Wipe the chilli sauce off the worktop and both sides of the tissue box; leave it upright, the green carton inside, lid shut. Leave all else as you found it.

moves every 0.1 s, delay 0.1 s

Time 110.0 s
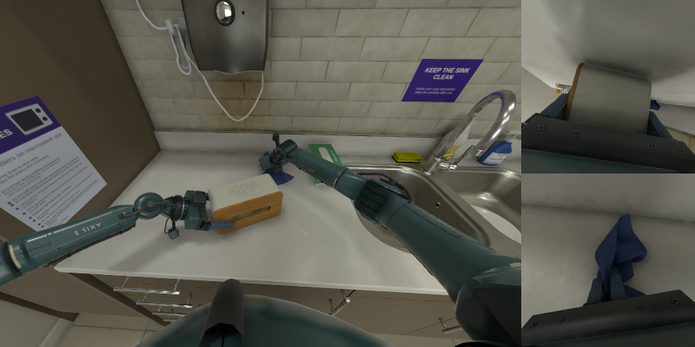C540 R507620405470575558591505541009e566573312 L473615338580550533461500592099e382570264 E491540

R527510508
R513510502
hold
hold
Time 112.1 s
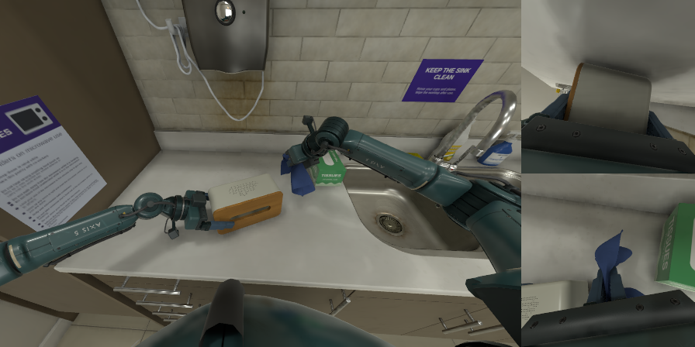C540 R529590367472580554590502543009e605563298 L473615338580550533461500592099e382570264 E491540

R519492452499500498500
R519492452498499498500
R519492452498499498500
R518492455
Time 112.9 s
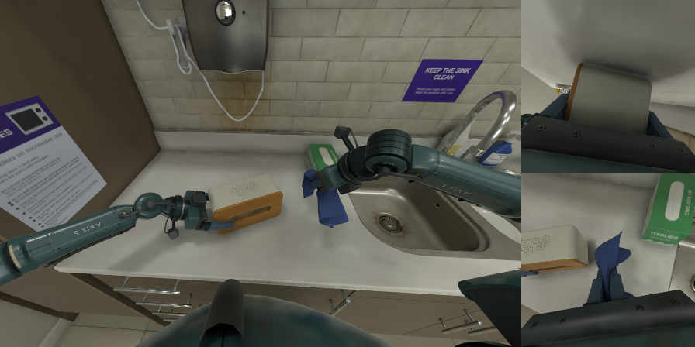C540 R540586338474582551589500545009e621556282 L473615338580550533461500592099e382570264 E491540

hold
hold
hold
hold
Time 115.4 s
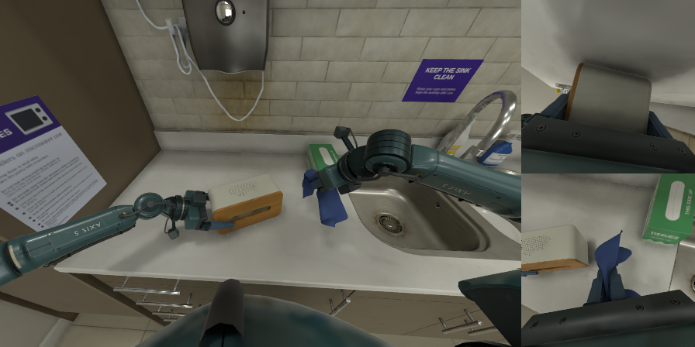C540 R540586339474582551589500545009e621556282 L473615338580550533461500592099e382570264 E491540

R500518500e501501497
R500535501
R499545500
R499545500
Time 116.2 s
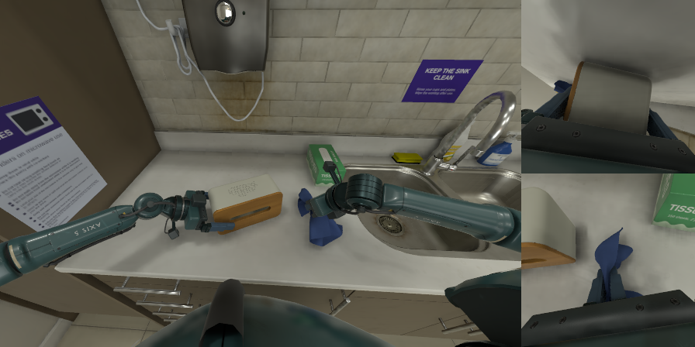C540 R539615339474582551589500545009e620565278 L470613336580551533461500592109e380569262 E491540

R500514499500500500540 L465478483
R500504500500500500538 L469480479
L481487470
L494494463501500499493
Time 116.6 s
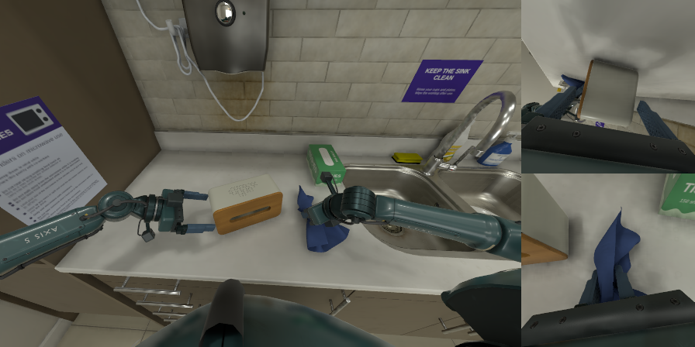C540 R539618339474582551589500545039e620566278 L458605327579551534461500592109e372563249 E491540

L503497467508501499500
R500496500 L507497477515502500493
R500478500 L510496484518502500493
R500458501 L511495486518501500493
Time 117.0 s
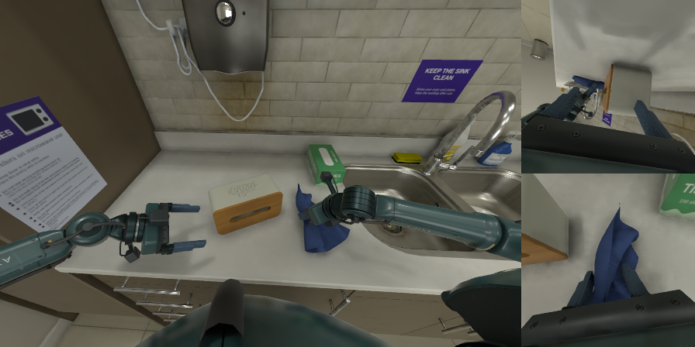C540 R539617339474582551589500545050e620565278 L460604317580545539463486592095e369561239 E491540

R500448501 L512494488518500500493
R500450500e500481508 L513494489518500500493
R498458501 L513494491517499500500
R496467502500499500500 L513494493517499500493
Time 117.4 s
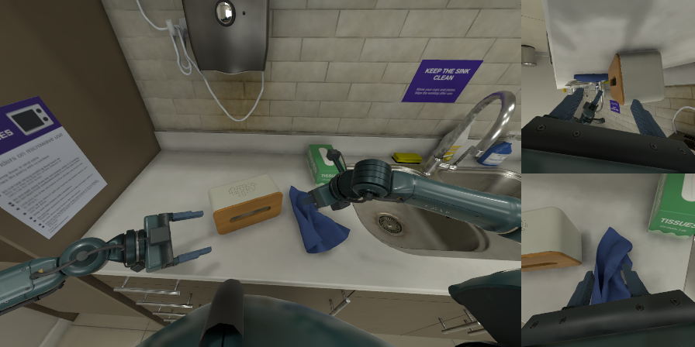C540 R539594339474582551589500545050e621558281 L466602311580532551463459583084e369563235 E491540

R491474502500495500500 L514494494517499500500
R486478503500489501497 L514494495516498500493e503508503
R481483504501485502500 L514494498517498501500
R478487505501483502500 L514494500517498502493
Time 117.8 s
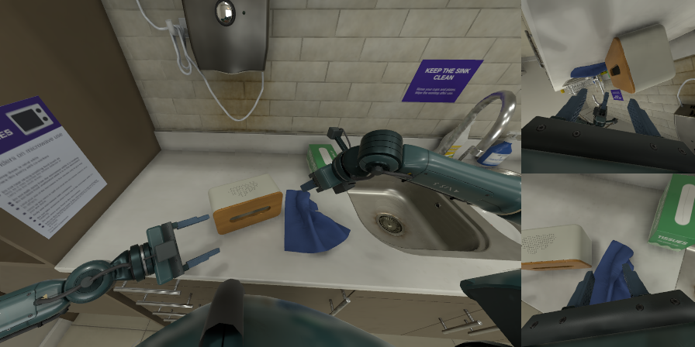C540 R535584340468582548584500555047e619557285 L471599309579521558462442572070e370567235 E491540

R473492506501482501500 L513497501516497503500
R470496507501482501500 L511498503516495503500
R471499506500482502500 L511499504516494504500
R473500505500482502497 L511500505516494506500
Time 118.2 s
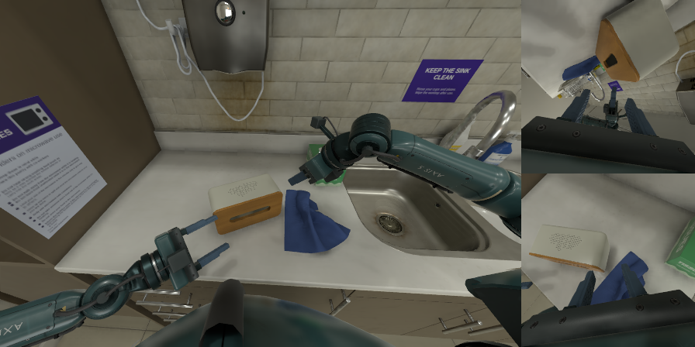C540 R523581343455580539567501575047e612559293 L477598310574509566462424553063e373573239 E491540

R474500505501482502500 L511501507515493507500
R474501505501482501500 L510502508514492508497
R474501504501482501500 L510503508513491509500
R474501504501482502497 L509504508512491510500
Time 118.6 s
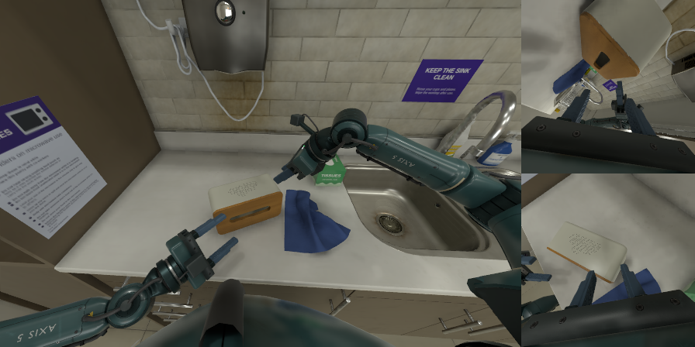C540 R512581345445579526544501590044e604561299 L481598313566501575467411531060e378580244 E491540

R474501504501482502500 L507504507509492509500e512512513
R474501504501481502500 L506503505507493508500
R475503503501481502500 L505502505506494507500
R477506501501483501500 L504502504505495506500
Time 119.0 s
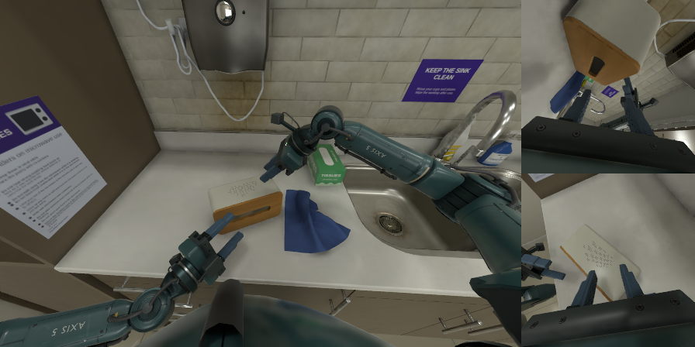C540 R501582347437577511518501598041e595564305 L484600315557499582477404515060e383585249 E491540

R481510500500489501500 L504503504504495507500
R485514499500495500500 L504503504504495507500
R488518497500499500500 L504502504504495507500
R489519496 L504503504504494508500
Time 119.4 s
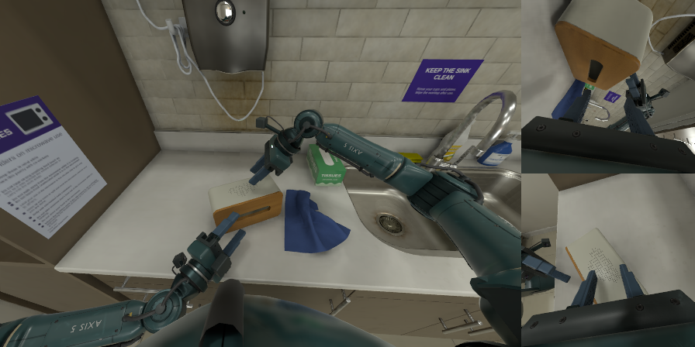C540 R493587347436577502504500600041e588566308 L486601317551499586486401507060e387588252 E491540

R493513497 L505504505504491509500
R498505499 L505505506504488510500
L503503504503492507500
L501501501501497502500
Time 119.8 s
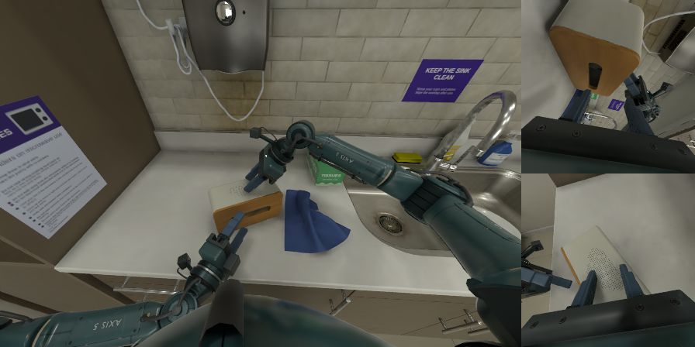C540 R491591346436577503504500600041e587568307 L488603319539500592500400500060e394594254 E491540

L500500500
hold
R500500500
R500503500
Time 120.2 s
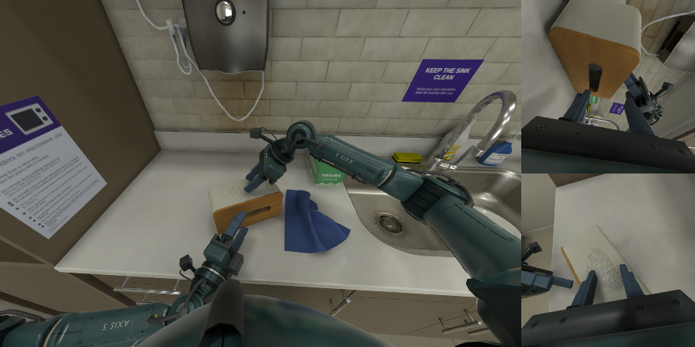C540 R491591346436577503504500600041e588568307 L488603319538500592500400500060e394594254 E491540

R500506500
R500507500
R500509500
hold
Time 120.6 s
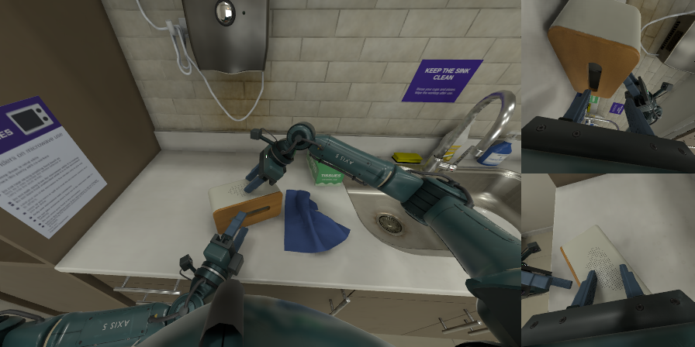C540 R490592346435576503504500600041e588569308 L488603320538500592500400500060e394594255 E491540

hold
R500510500 L503500510
R500511500 L507500518
L509500520e509499515
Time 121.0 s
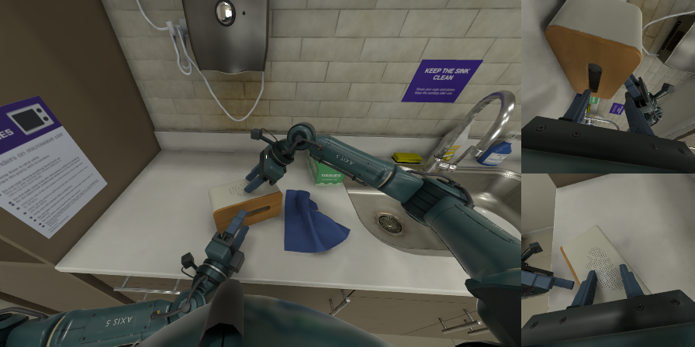C540 R490592346435576503504500600041e588569307 L490603324538500592499400500060e396595257 E491540

L508500519500501500500
L507500517
L506500515500500500500
L505501513
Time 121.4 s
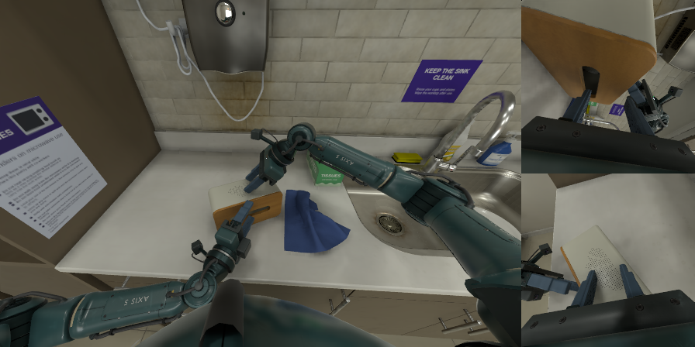C540 R491592346435576503504500600041e588569307 L493603330539499592499400500060e399594262 E491540

L504501511500500500492
L503500508
L501500505
L500501502500500500492
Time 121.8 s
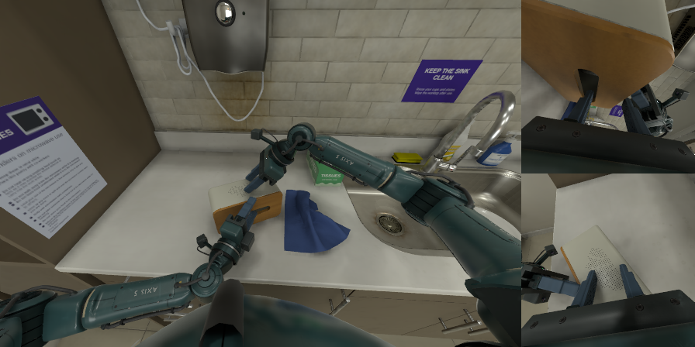C540 R490592346435576503504500600041e588569307 L494603333539499592499400499052e401594264 E491540

hold
L500502501499500500492
hold
hold
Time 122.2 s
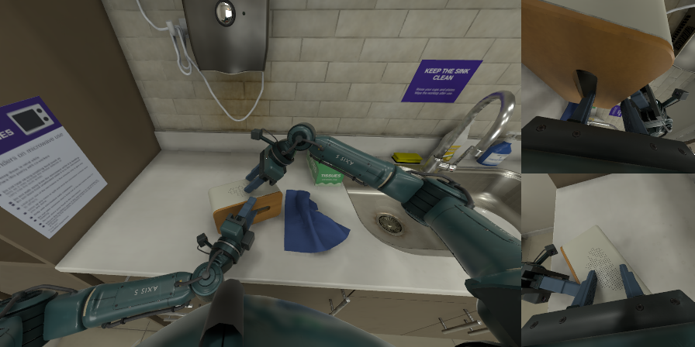C540 R491592347435576503504500600041e588569308 L494602334539499592499400499046e401594264 E491540

L501502498
L502502495
L503502492
L503502490
L501499488
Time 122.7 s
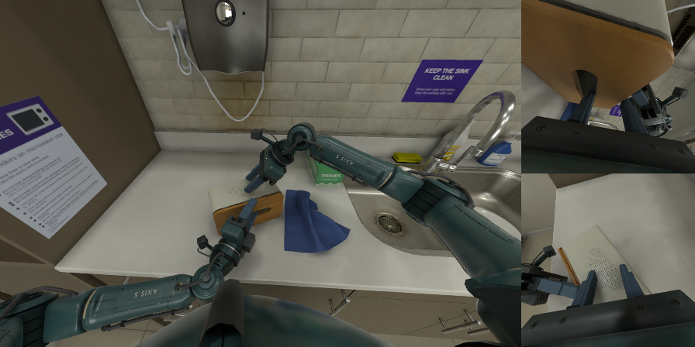C540 R491592346435576503504500600041e588569307 L495602331539499592499400499046e401595263 E491540

L499497485
L496494481e493498494
L494493480
L496494487
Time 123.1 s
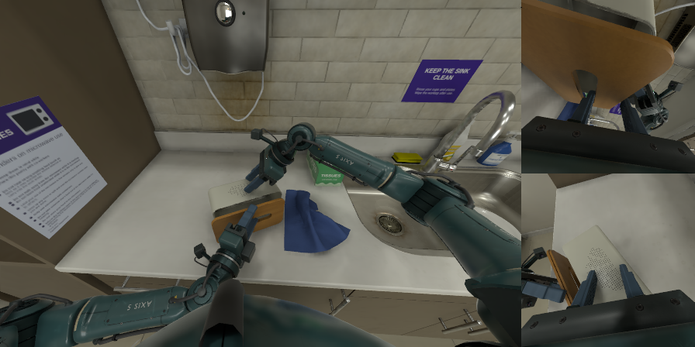C540 R491592346435576503504500600041e588569307 L494600322539500592500400500046e399595260 E491540

hold
hold
hold
hold
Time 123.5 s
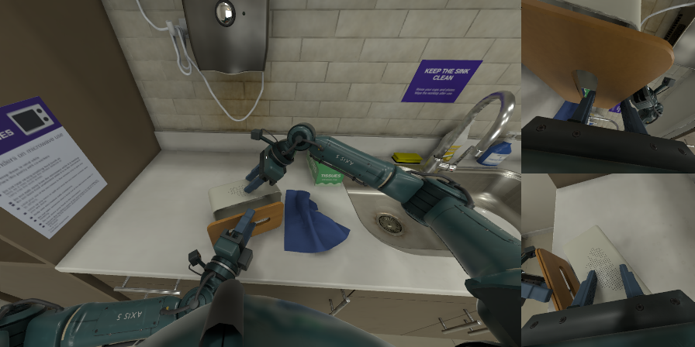C540 R490592346435576503504500600041e588569307 L494600321539500592500400500046e398595259 E491540

hold
L500501502
hold
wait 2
R501500500 L496492500499504494500
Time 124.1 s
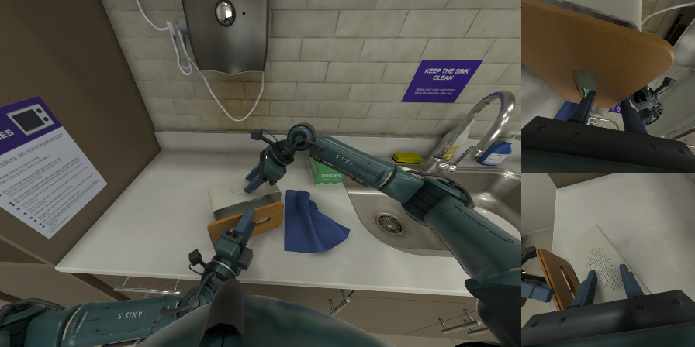C540 R491592346435576503504500600041e588569307 L494600321539499592499400500046e399595259 E491540

R503489501501500499500 L492483499498508487500
R510483506507498501500 L489479499497510485500
R520483509513496502500 L490480499497511486500
R523489507516496503500 L489481500496511486500
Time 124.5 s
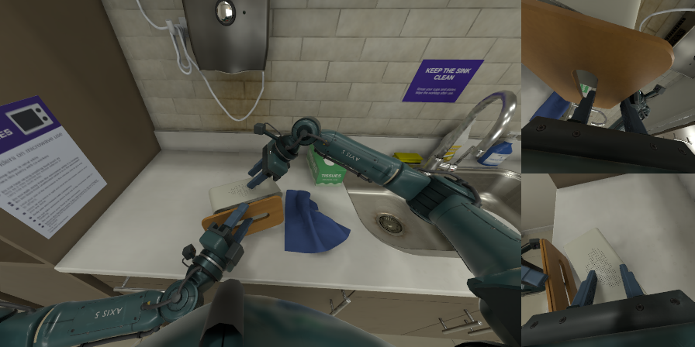C540 R496586348434574510501487599041e592567306 L489591321552494585477403507046e390589255 E491540

R521493503517496504500 L488482501495512487500
R518497496517495505500 L486483501494513489500
R516499490517495504500 L484486501492513491500e478475488
R514500486517496504500 L483489501490513492500e479475487
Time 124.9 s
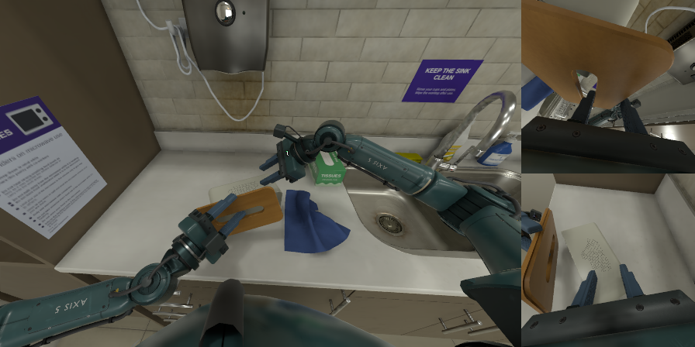C540 R503585346429567522496465594041e604567297 L484585321564492576466408520046e380580250 E491540

R513499485517496504500 L482491501488512494500
R513499486517495504500 L480496502486510496500
R512500486517495504500 L479498503485509498500
R511501486517495504500 L477502504483507500500
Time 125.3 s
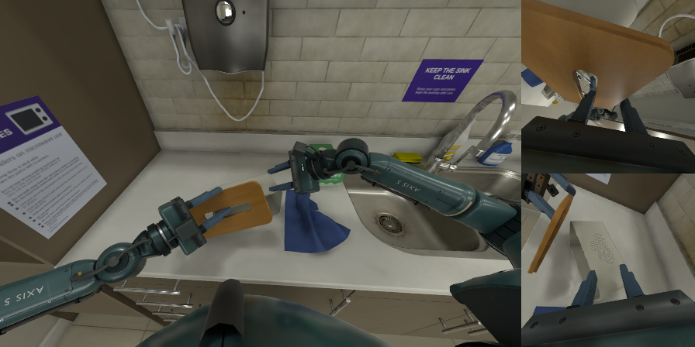C540 R509584340424555533493442581041e615567286 L475582322575502566464417543046e373570243 E491540

R510501487517495504500 L476504504482505501500
R509501488517496504500 L476504504482504501500
R507503489517496504500 L475505505482502501500e493480493
R504505491517495504500 L474506505482500502500
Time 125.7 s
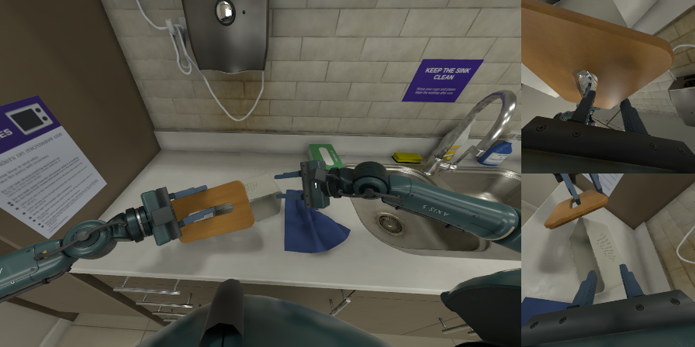C540 R513585334418539541492421560041e622565275 L463584324579522558468434568046e369561239 E491540

R502506492517495504500 L473506505482498503500
R500507493517495504500 L473506505482497503500
R498508493517495503500 L473506504482495502500
R496510495517495503500 L472506504483494502500
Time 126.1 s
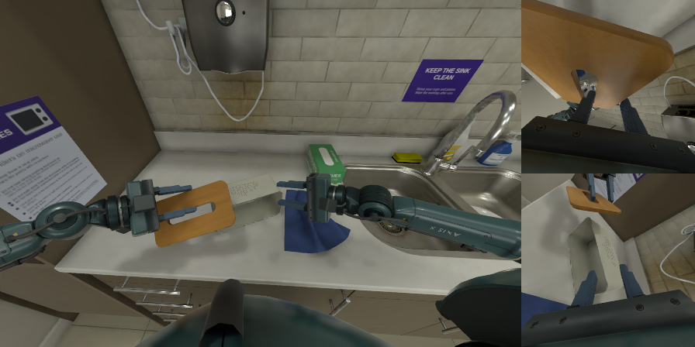C540 R512588331413524543493407537041e624565271 L451586326575539554466453581046e367552237 E491540

R494511496517495504500 L472505503483494502500
R494510498517496504500 L472505503483493502500
R493510497517496504500 L473504502484492502500
R493511496517495504500e492512506 L473503501484491502500
